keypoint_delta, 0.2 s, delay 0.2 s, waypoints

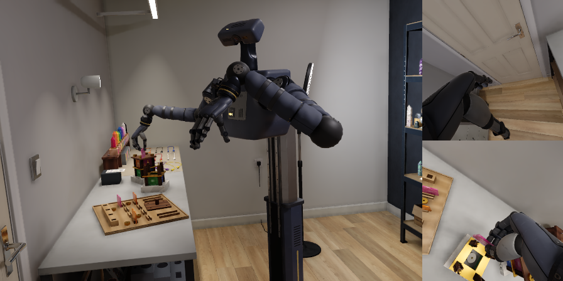R -411 376 2192, 23 97 0, -97 23 1, 1, tips 15 35 125, 20 51 122, 5 50 121, -13 68 122, -28 70 110. L -13 189 1163, 0 100 0, 84 0 54, 96, tips 15 12 123, 21 -106 124, 4 -106 125, -13 -107 122, -28 -104 102. Base. Camera 625, -1 16 99, 100 6 0

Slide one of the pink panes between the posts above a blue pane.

R504502534494502504503500503t500508498i500496498m500497498r500500500l500500500 L500501499 B500500500
